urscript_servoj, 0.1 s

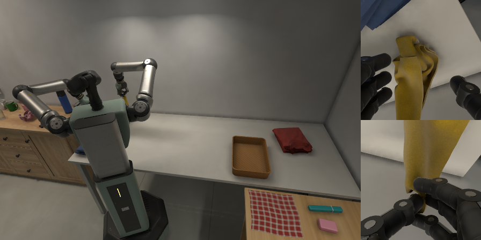R joints 125 26 -113 97 -71 11 75, 624 -121 277, 36 2 -93, 6 100 5, 0, tips 0 -6 144, 23 1 142, 0 11 149, -23 -8 141. L joints 126 41 -125 106 -48 28 0, 558 140 216, 8 -39 -92, 94 32 -5, 69, tips 0 44 145, 23 -42 147, 0 -43 147, -23 -42 146. Torso joints 675. Base. Camera -1057 -232 1108, 79 -18 -58, -26 -96 -7
servoj([2.1878, 0.4489, -1.9663, 1.6991, -1.2372, 0.1915, 1.3085]) # right
rq_move(255) # right
set_thumb([0.000, -0.006, 0.144]) # right
set_index([0.023, 0.001, 0.142]) # right
set_middle([0.000, 0.011, 0.149]) # right
set_ring([-0.023, -0.008, 0.141]) # right
servoj([2.2032, 0.7203, -2.1898, 1.8466, -0.8367, 0.4847, -0.0007]) # left
rq_move(115) # left
set_thumb([0.000, 0.044, 0.145]) # left
set_index([0.023, -0.042, 0.147]) # left
set_middle([0.000, -0.043, 0.147]) # left
set_ring([-0.023, -0.042, 0.146]) # left
set_torso([0.675])
set_base([0.000, 0.000, 0.0000])

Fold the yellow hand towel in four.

servoj([2.2873, 0.4514, -1.9913, 1.7445, -1.2284, 0.2331, 1.3339]) # right
set_thumb([0.000, 0.013, 0.132]) # right
set_index([0.023, 0.001, 0.141]) # right
set_middle([0.000, -0.009, 0.140]) # right
set_ring([-0.023, -0.009, 0.141]) # right
servoj([2.1934, 0.7835, -2.1701, 1.8482, -0.8467, 0.5105, -0.0964]) # left
rq_move(114) # left
set_thumb([0.000, 0.045, 0.145]) # left
set_base([0.000, 0.000, 0.0002])
